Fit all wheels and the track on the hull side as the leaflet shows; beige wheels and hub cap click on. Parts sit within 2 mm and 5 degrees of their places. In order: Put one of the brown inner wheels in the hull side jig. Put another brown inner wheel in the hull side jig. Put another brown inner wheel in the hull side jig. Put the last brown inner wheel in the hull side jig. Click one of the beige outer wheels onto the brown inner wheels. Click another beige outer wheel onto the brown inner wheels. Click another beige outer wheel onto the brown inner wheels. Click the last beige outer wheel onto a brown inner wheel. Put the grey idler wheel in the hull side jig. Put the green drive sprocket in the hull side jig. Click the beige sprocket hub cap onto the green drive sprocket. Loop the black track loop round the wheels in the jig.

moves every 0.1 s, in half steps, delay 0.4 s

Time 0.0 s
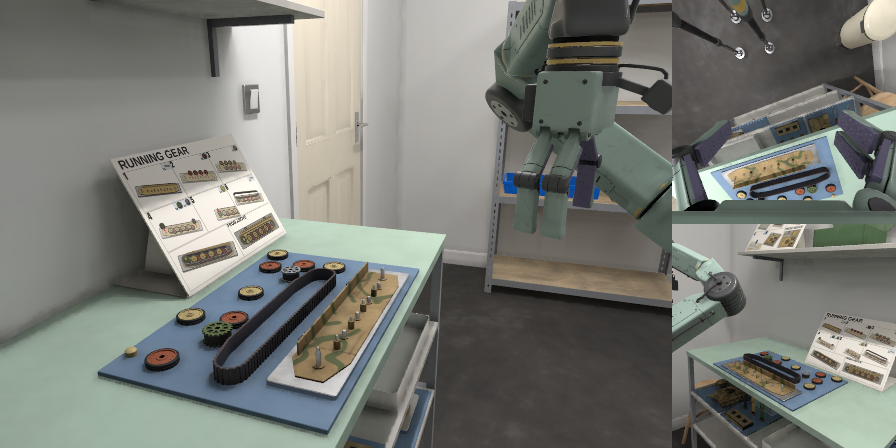C517 R558537372500600500432500426120e575509454

hold
B504500505
B514501517
B529502534
B542504549
B551505559
B556506566
B556506567
B553505562
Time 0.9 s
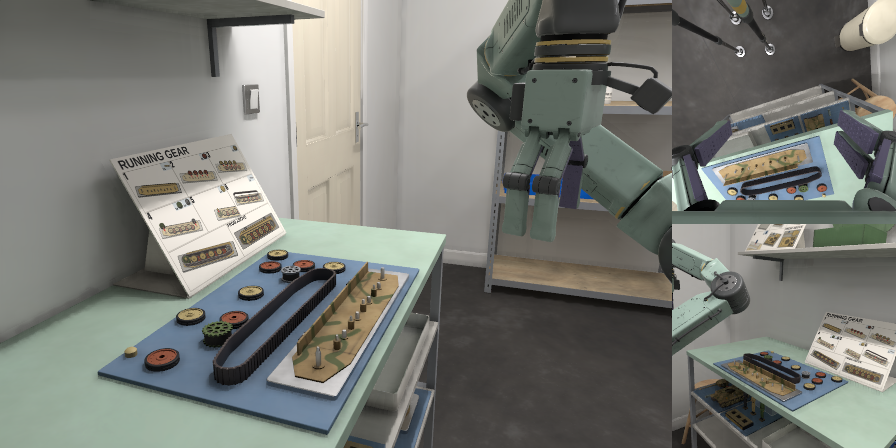C517 R549537368500600500439500421120e560509451

B546504554
B536503542
B521502526
hold
hold
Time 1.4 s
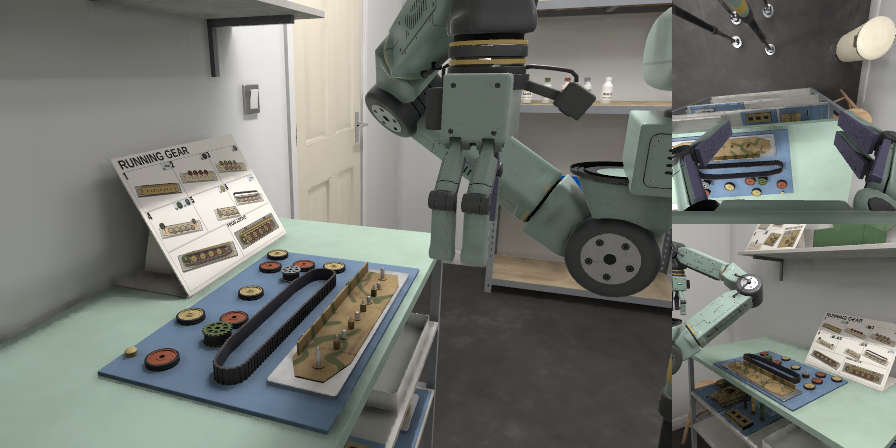C517 R527537356500600500459500409120e519509439

hold
hold
hold
hold
R483506511500510500460
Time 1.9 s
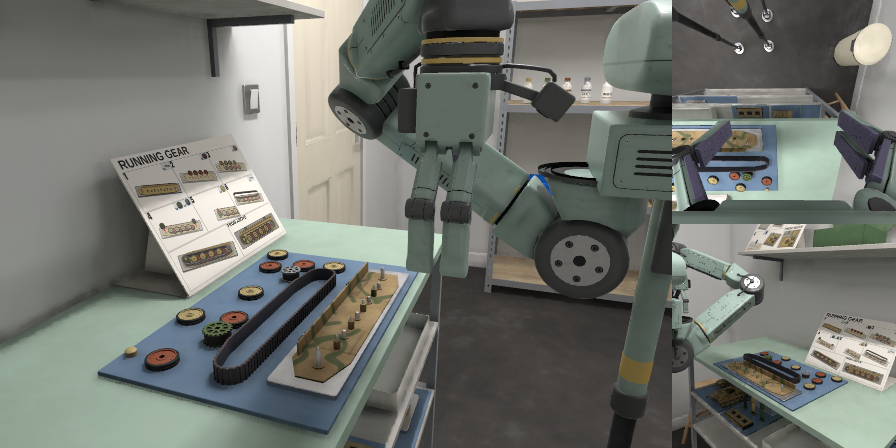C517 R524537352500600500463500407120e512509435

R461514524500522500460
R438524539500532500460
R426530549500536500460
R417532552500538500460
R413532554500540500463
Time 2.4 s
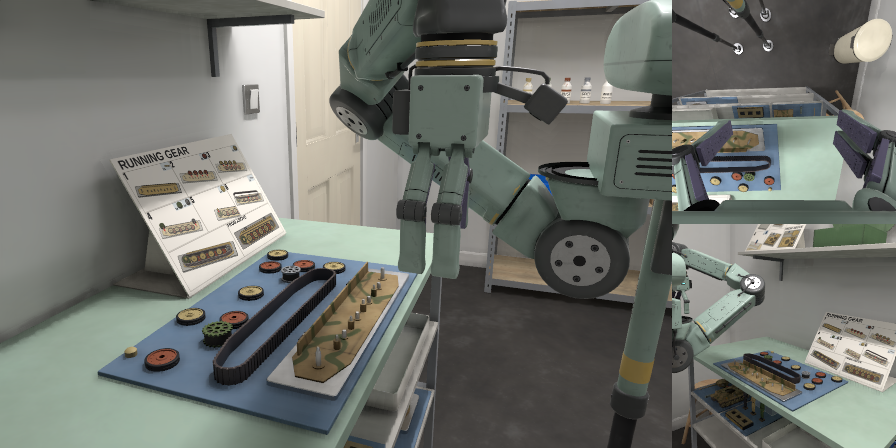C517 R520538354500600500456500410113e512510438

R413532552500538502500
R415532554500538502500
R413534554502538500500
R413534554502538500500
R413532552500538502500
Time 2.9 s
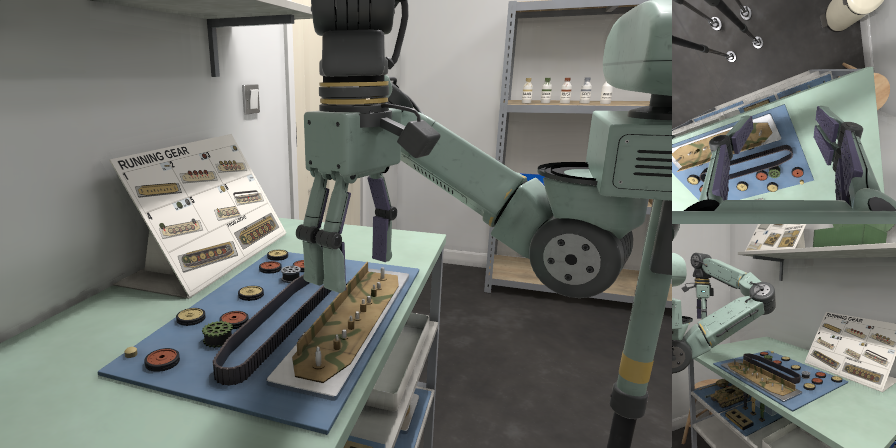C517 R499547368501600500428500430069e515517451

R413532554500540502500
R415532554500538502500
R413532554500538502500
R413534552502538502500
R413536552502540502500
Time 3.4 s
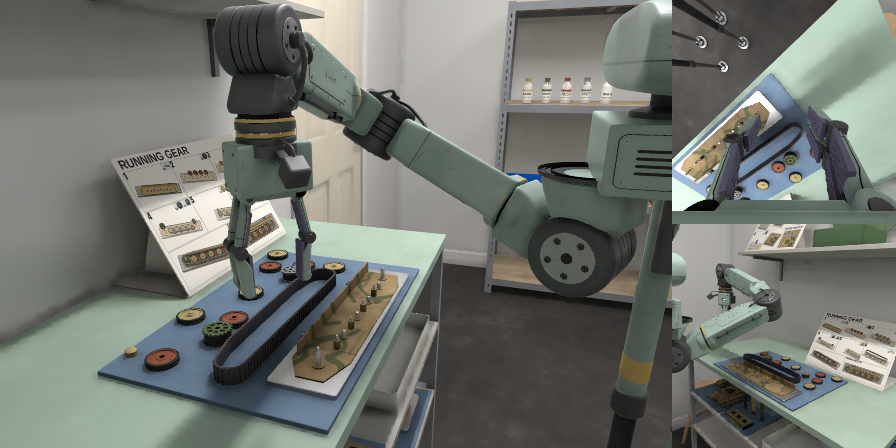C517 R476555382501600500409501459059e517522458

R415538552500540502500
R418542550500538502500
R418550550500538502500
R424556546502538502500
R434566539502538502500
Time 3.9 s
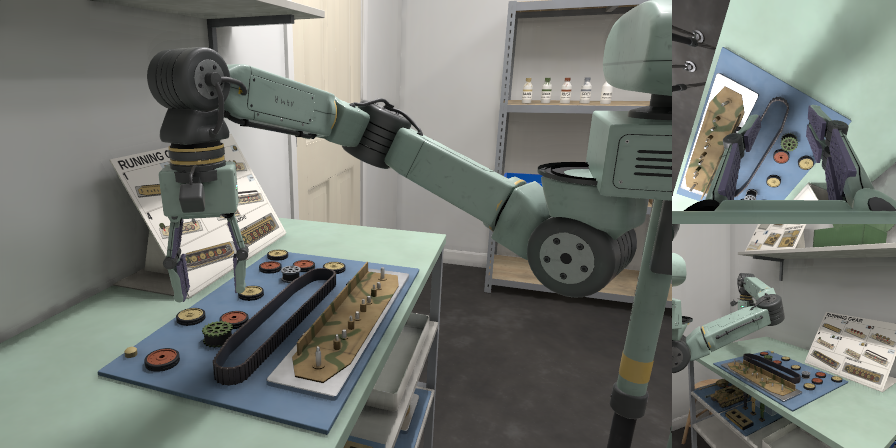C517 R454565396501600500400501493059e516526459

R444572531502538502500
R463568518500530502500
R484552509500518502500
R494528502500508504500
hold
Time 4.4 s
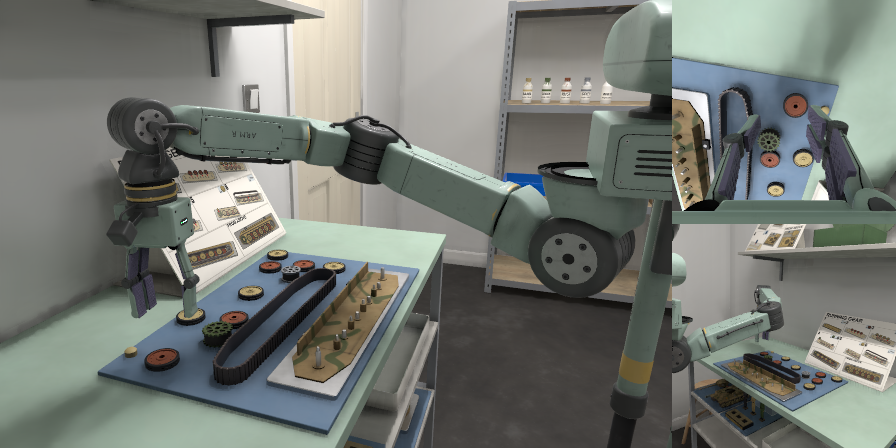C517 R436581408501600500404501528059e510534456

hold
R500500500500500500500
R500500500
hold
hold
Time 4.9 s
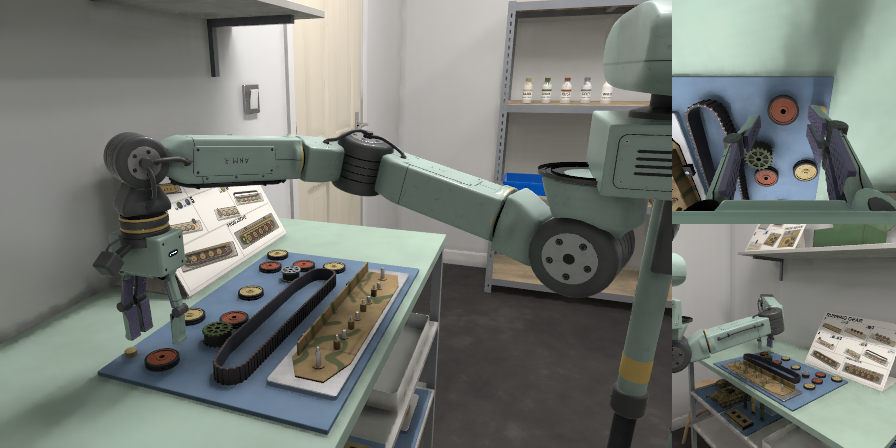C517 R434588410500600500407500536059e510537457

R502506498
R502516496
R500524498
R500526498
R500526500
R500526500
R500522500
R500516500500500500479
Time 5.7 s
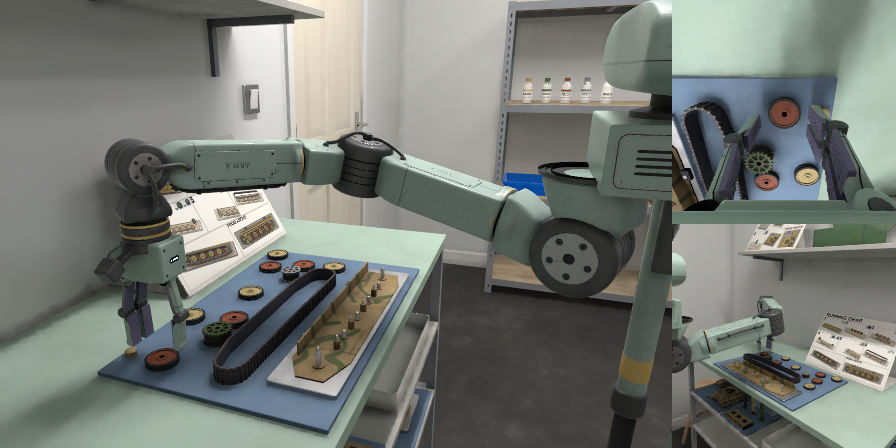C517 R434591409500600500407500536059e510539457

R500508500
R500504500
hold
hold
hold
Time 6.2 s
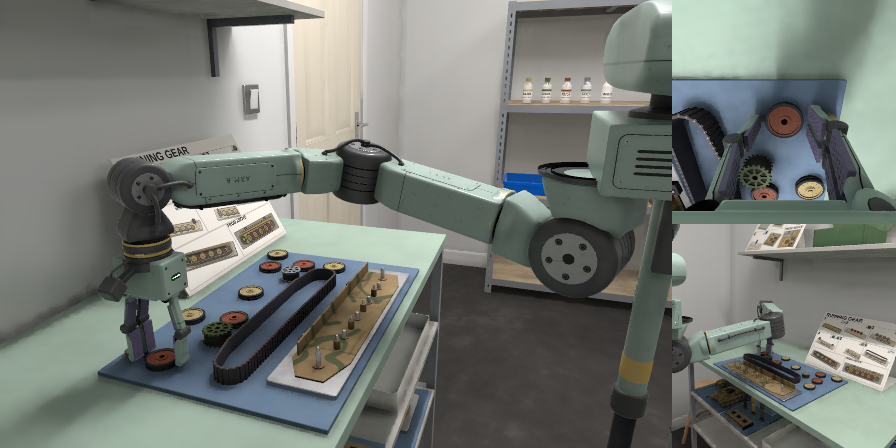C517 R434597409500600500407500536057e510541458

hold
R500490500
R500478500
R500462500
R504454500
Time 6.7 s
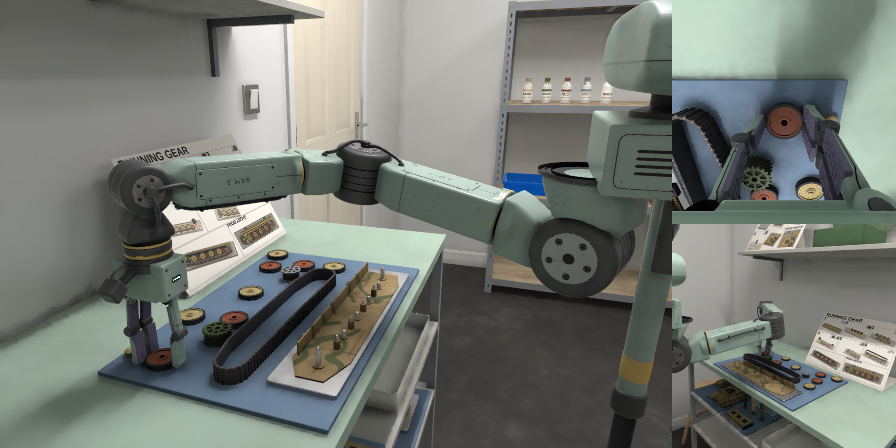C517 R434597409500600500407500536047e510541458

R526446503
R552448508
R581462516
R599482519
R609498519
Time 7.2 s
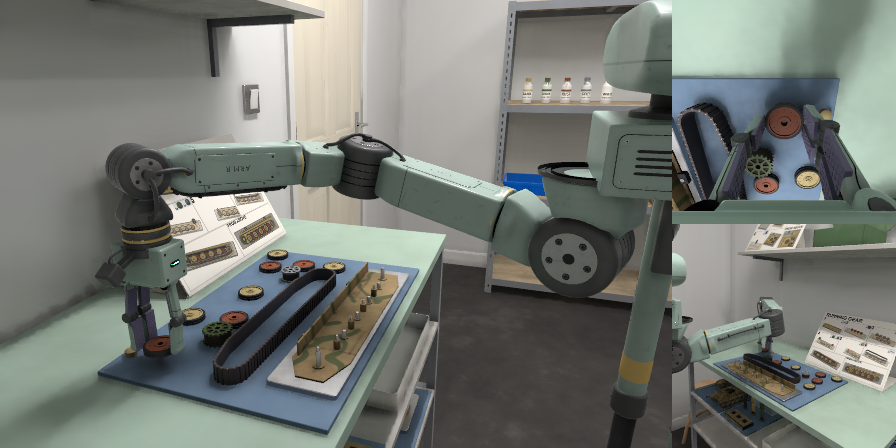C517 R434589409500600500407500536047e511536458

R609500519
R607500519
R609500519
R609502519
R607502517
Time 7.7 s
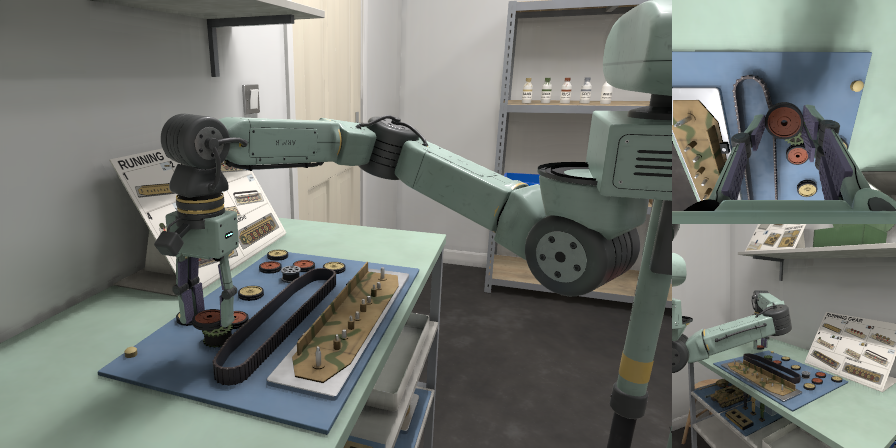C517 R458582413499600500407499536047e528532474

R607504517
R605508517
R583518514
R556526509
R528524505
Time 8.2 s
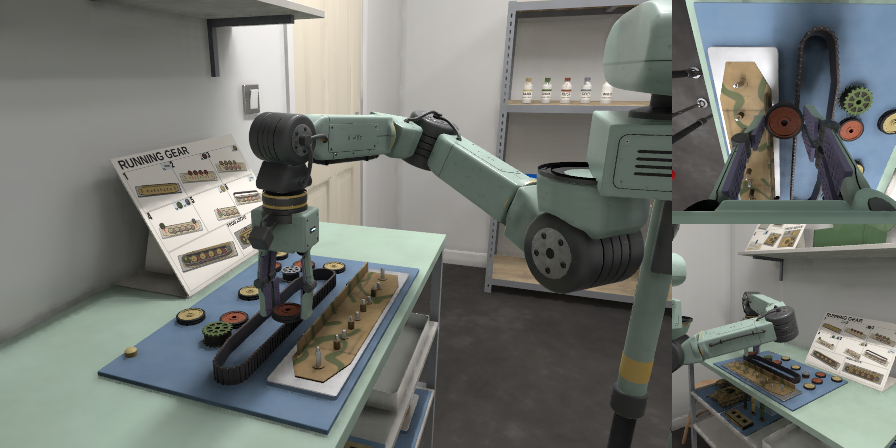C517 R486582418499600500407499536047e549531486

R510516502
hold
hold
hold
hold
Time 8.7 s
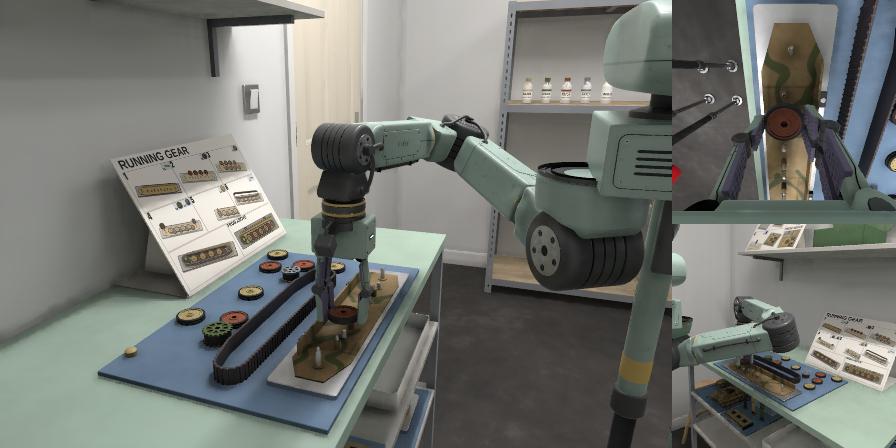C517 R502587420500600500407500536047e559534490

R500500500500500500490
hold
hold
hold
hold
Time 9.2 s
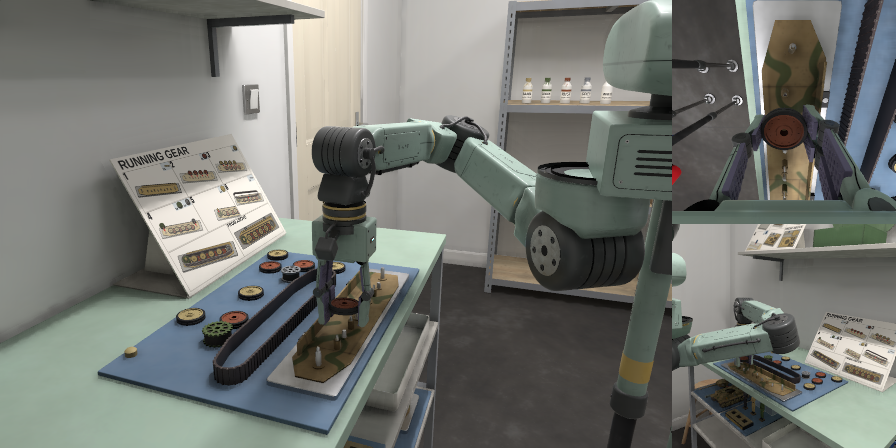C517 R502588420500600500407500536046e559534490

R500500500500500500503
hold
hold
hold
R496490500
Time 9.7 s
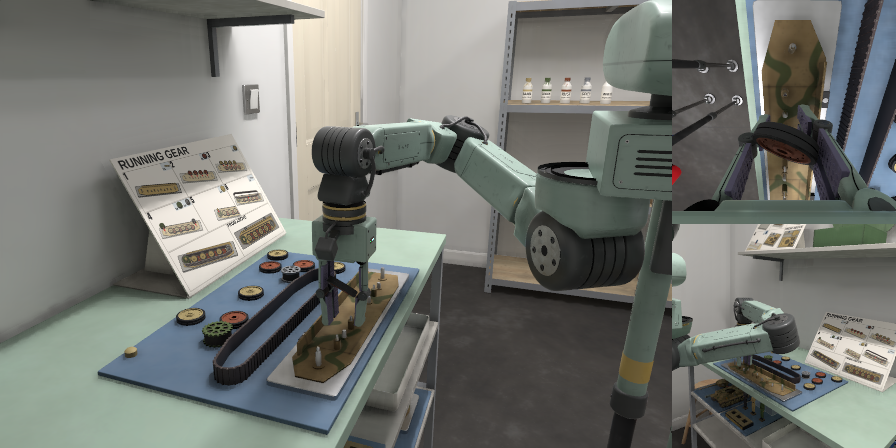C517 R502588420500600500407500536036e559534490

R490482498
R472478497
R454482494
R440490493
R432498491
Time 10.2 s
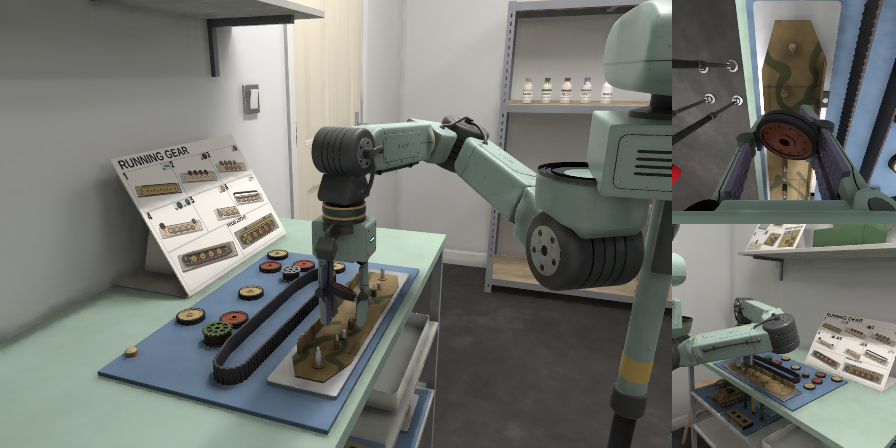C517 R501586420500600500407500536039e558534490

R428500491
R430500491
R430500491
R428500493
R428500491
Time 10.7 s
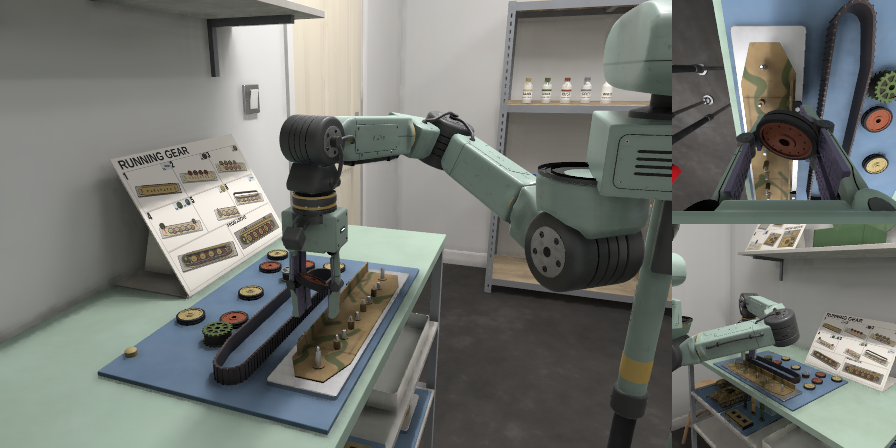C517 R487583419501600500407501536039e546532485

R430500491
R430500491
R430500493
R430500493
R428500491
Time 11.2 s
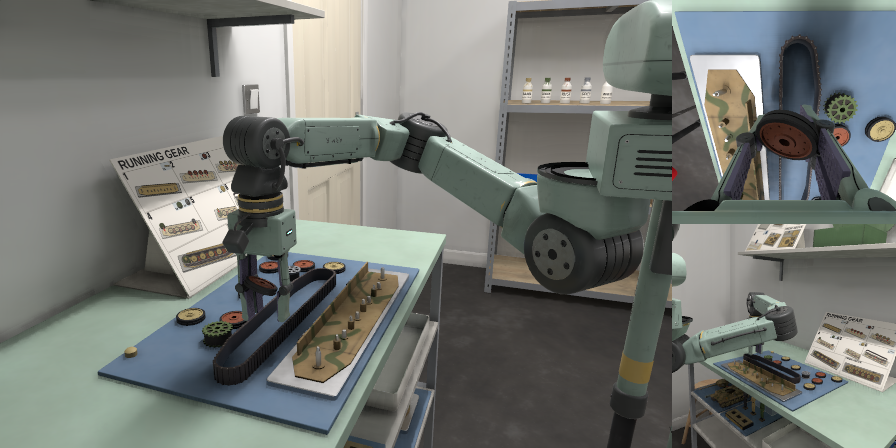C517 R469584416501600500407501536039e533532477

R430500491
R432504491
R436520493
R446536493
R466550496
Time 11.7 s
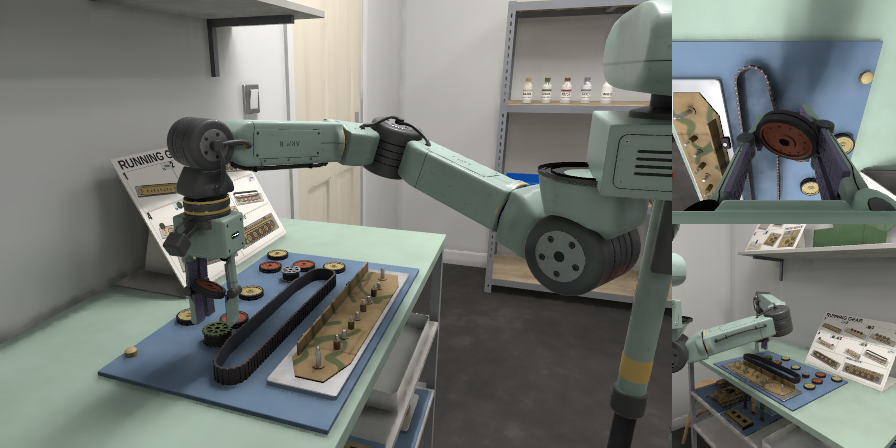C517 R451583414501600500407501536039e520533467

R484554497
R494544500
R500530500
R500514502
hold
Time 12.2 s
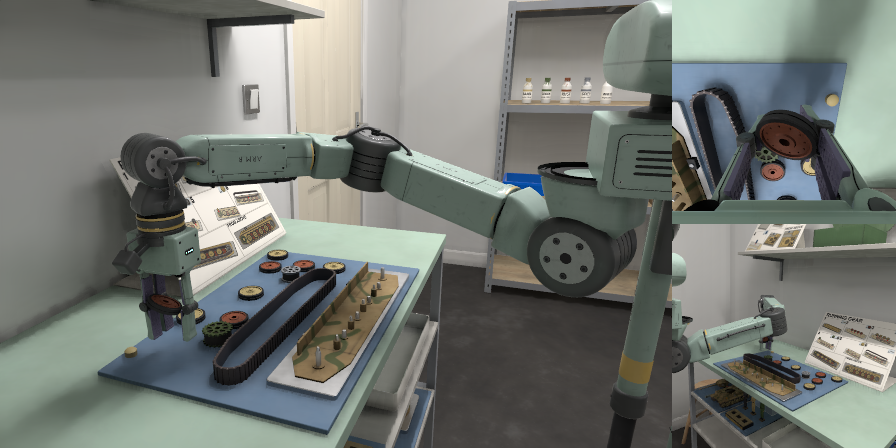C517 R438592413501600500407501536039e513538461

R500500500
hold
R500500498500500500521
hold
R500500500
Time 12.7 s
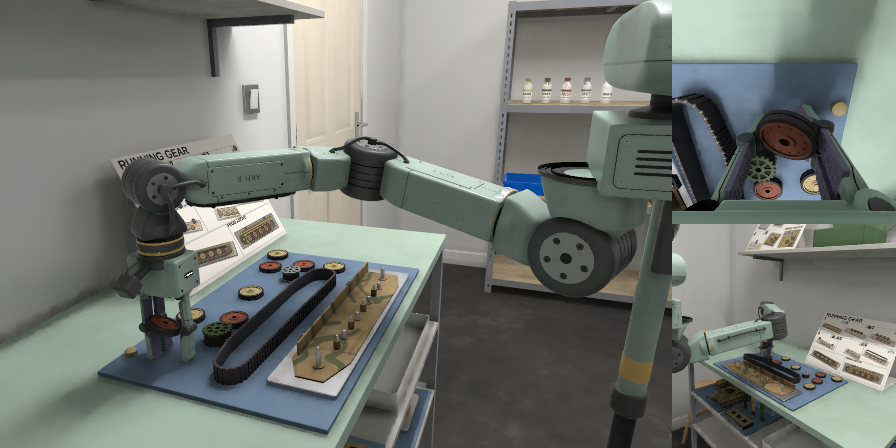C517 R437597413500600500407500536039e513540462

hold
hold
hold
hold
hold
hold
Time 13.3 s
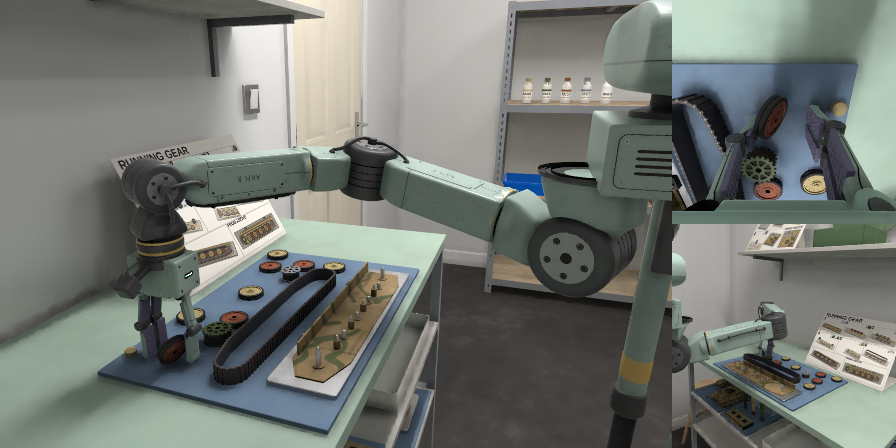C517 R437597413500600500407500536060e513540462

hold
R504500502500500500503
R506500504500500500507
R510500506
R510500506500500500507
R512500509
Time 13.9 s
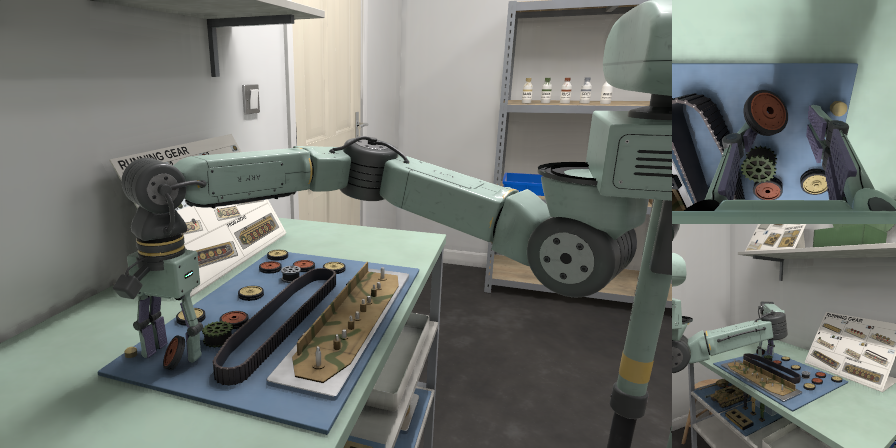C517 R437597413500600500407500536060e513540462

R512500509500500500504
R512500509
R510500506
R508502504
R504502504
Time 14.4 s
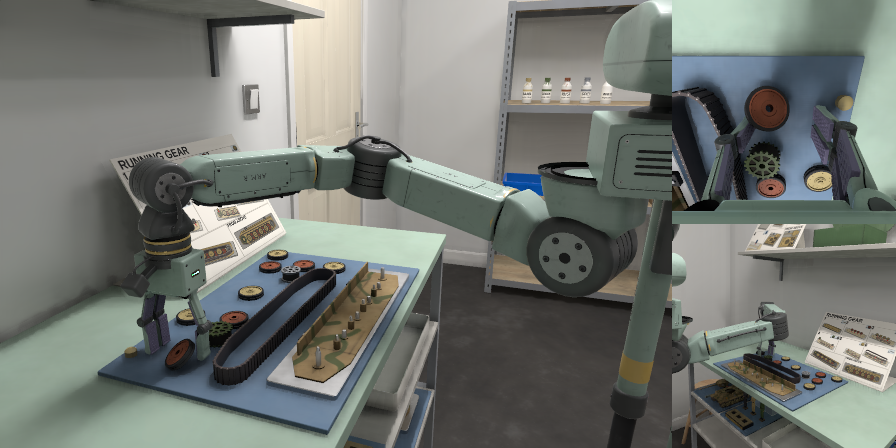C517 R440597414500600500407500536072e515540465

hold
hold
R502500500
hold
hold
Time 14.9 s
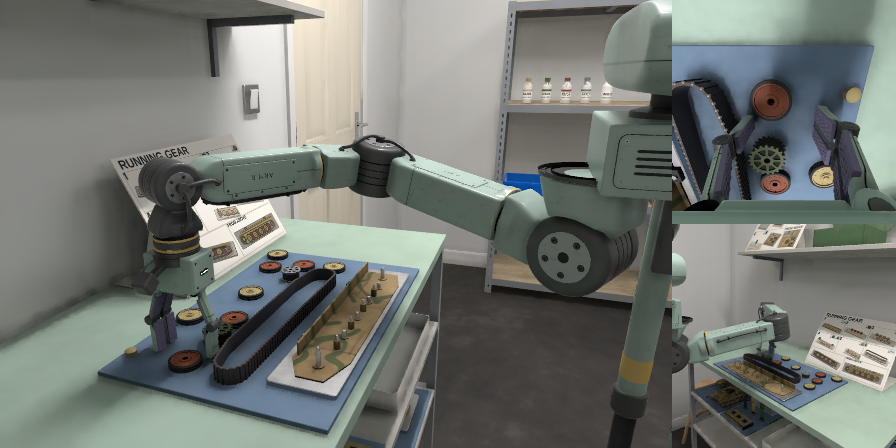C517 R442597416500600500407500536074e517540466

hold
R500490500
R500478500
R500466500
R500460496500500500485
R501464478
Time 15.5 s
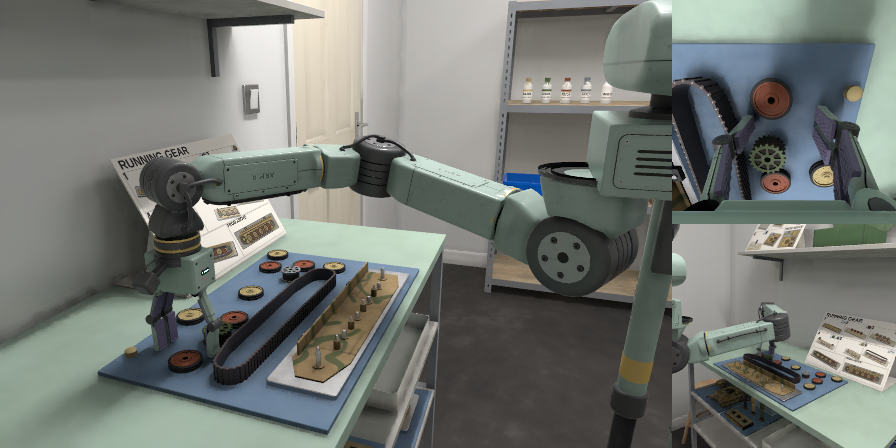C517 R442597416500600500407500536074e517540466

R504476460
R504496458
R503510470
R503514486
hold
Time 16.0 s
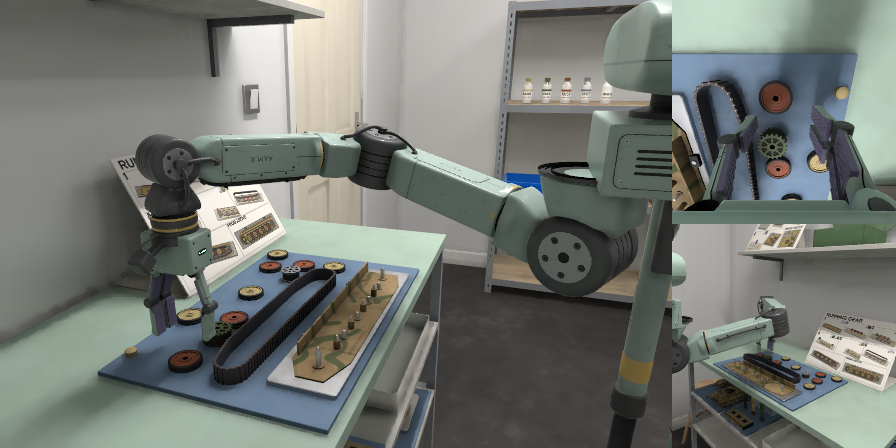C517 R442588412500600500407500537059e516536464

hold
hold
hold
R500510500
R500522500
R500528500
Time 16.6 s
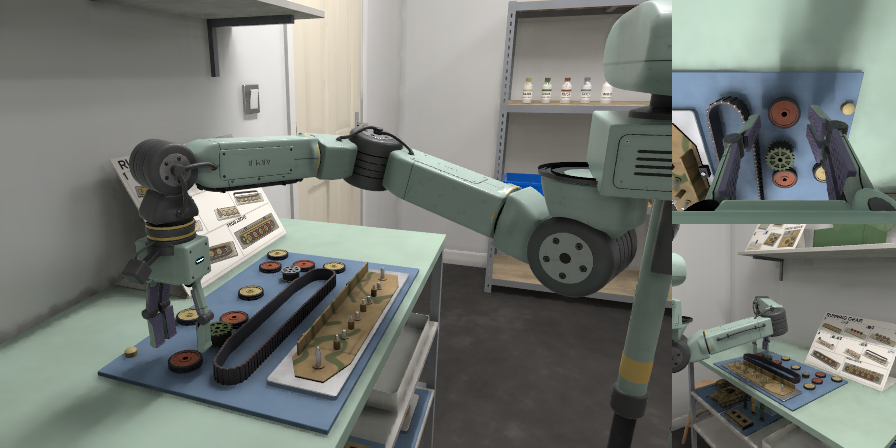C517 R443590408500600500407500536059e515536462

R500528500
R500522498
R500514500500500500479
R500508500
hold
R500502500
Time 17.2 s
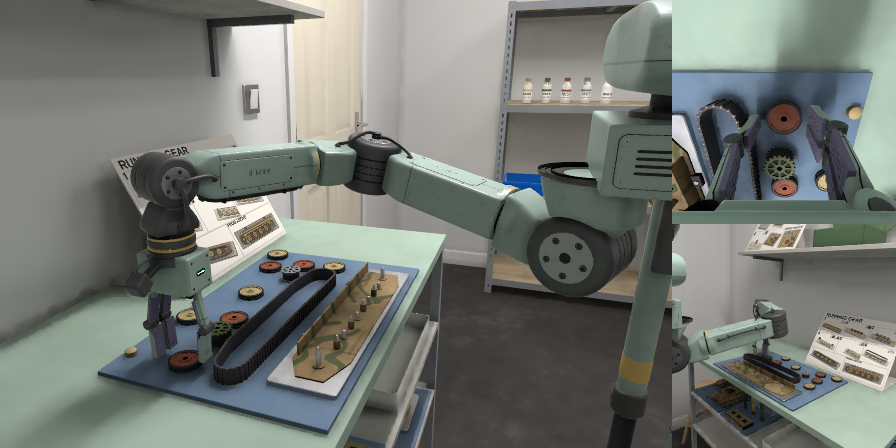C517 R443596408500600500407500536059e514539463

hold
hold
hold
hold
R500490500
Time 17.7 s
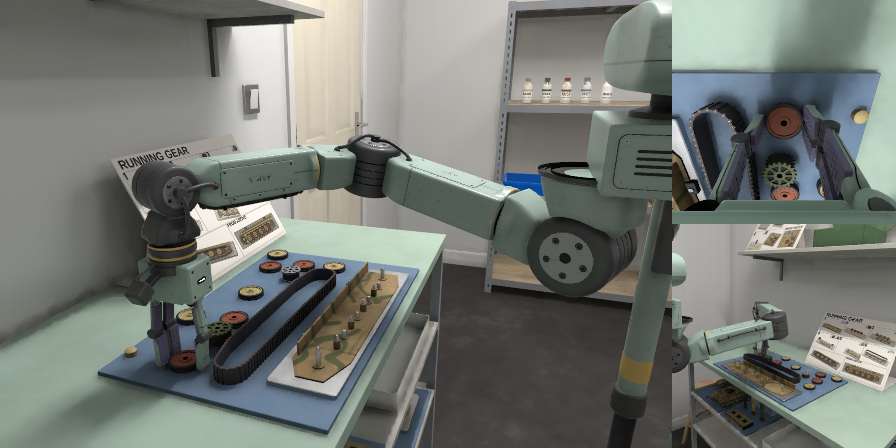C517 R443597408500600500407500536048e514539463

R500476500
R500462500
R504454500
R526448505
R555448513
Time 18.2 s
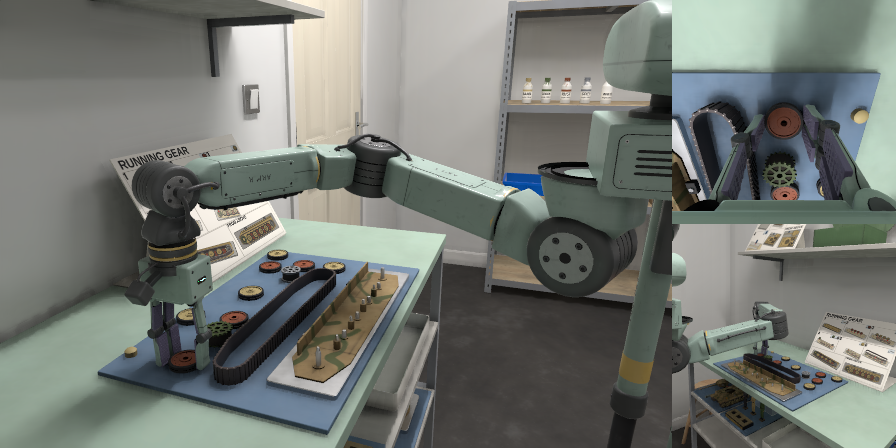C517 R443596408500600500407500536047e514538463

R585464520
R603482525
R609498525
R611500523
R613502523
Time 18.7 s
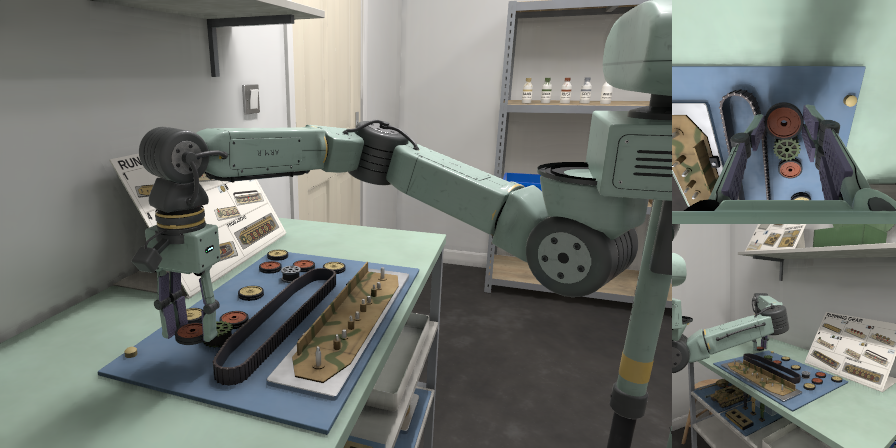C517 R451584409499600500407499536047e522532468

R613502525e580508548
R613504525
R609506523
R587518518
R559528513
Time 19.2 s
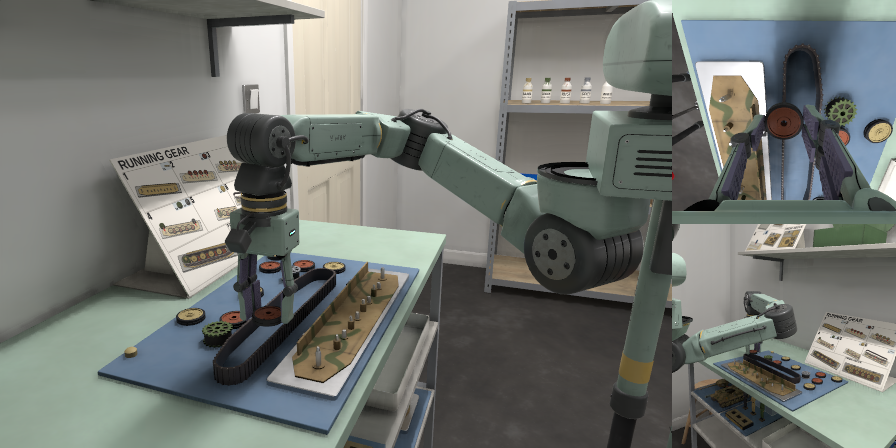C517 R479583416499600500407499536047e543531483

R530526505
R510516502
R502506500
hold
hold
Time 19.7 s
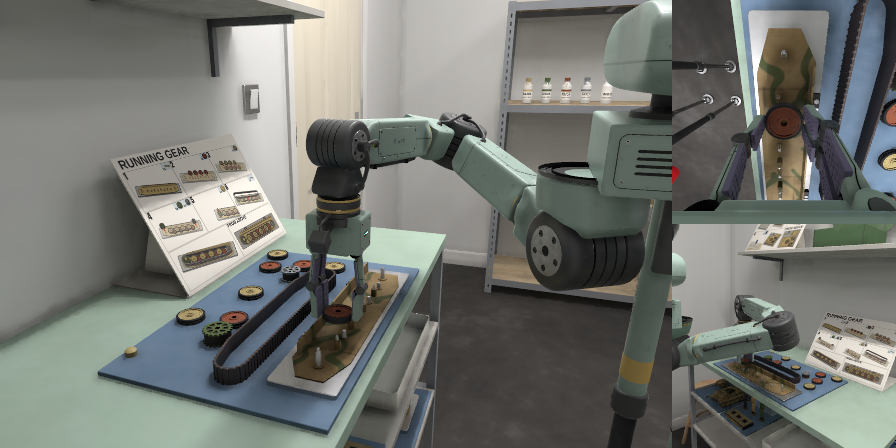C517 R501587420499600500407500536047e559534490

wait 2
R500504500
R500510500
R500516500
R498518500
R498518500
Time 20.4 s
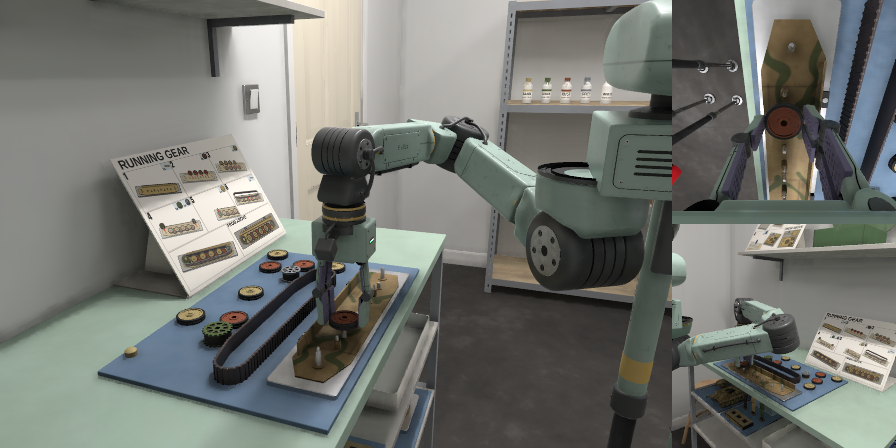C517 R502588420500600500407500536047e559535490

R500516500
R500514500
R500510500
R500506500
hold
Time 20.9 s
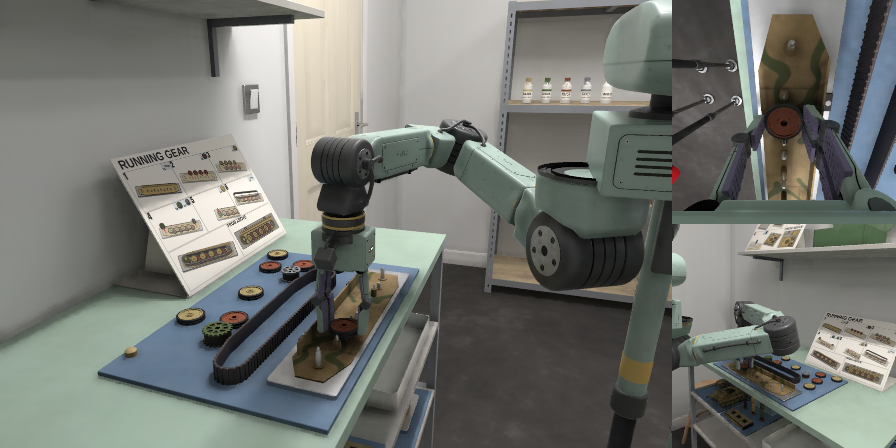C517 R501592420500600500407500536047e558537490

hold
R500500500500500500510
R500500500500500500508
hold
hold
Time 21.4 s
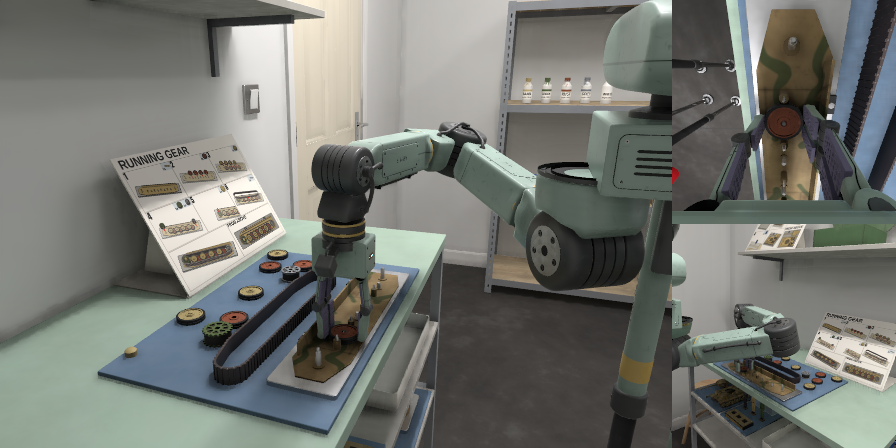C517 R501594420500600500407500536047e558537491

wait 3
R500490500
R500480500
R500470500
R496464502
R473462511
